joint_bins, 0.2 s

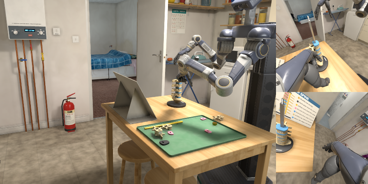R joints 101 60 -56 117 73 -95 0, 351 -422 1038, 0 0 -100, 100 0 0, 96, tips 15 -12 123, 21 106 124, 4 106 125, -13 107 122, -28 104 102. L joints 20 51 -62 86 85 -82 -13, 388 -57 943, -45 -15 -88, -27 96 -2, 40, tips 15 -8 124, 15 -85 125, 6 -43 74, -10 -40 66, -22 -40 59. Torso joints 582. Base. Camera 822 1497 1275, -5 -97 -25, -100 5 1

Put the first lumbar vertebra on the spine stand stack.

128 128 128 128 128 128 128 255 128 128 128 128 128 128 128 128 128 128 128 128 128 128 128 169 102 110 161 115 121 126 108 128 128 128 128 128 128 128 128 128 128 128 128 128 128 128 128 128 128 128
